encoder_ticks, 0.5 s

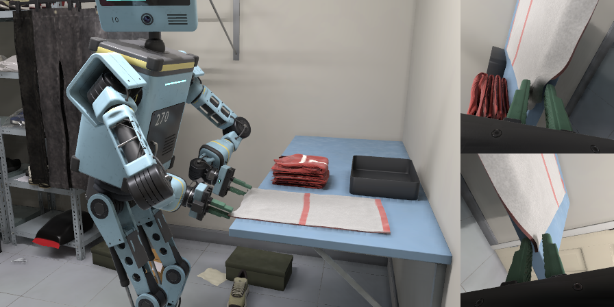R joints 61 32 -118 120 -41 -99 28, 354 -112 834, 95 7 -30, 30 -12 95, 16. L joints 60 32 -117 119 -41 -100 28, 356 119 831, 95 -2 -30, -30 -13 -95, 21. Torso joints 482. Base. Camera 742 -1347 1361, -29 93 -25, 96 29 0
2743,2408,705,3415,1580,925,2362,16,2735,2408,715,3407,1586,910,2367,21,482,0,0,2048

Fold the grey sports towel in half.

2723,2406,715,3396,1552,926,2347,60,2716,2407,722,3391,1561,909,2354,60,482,0,0,2048
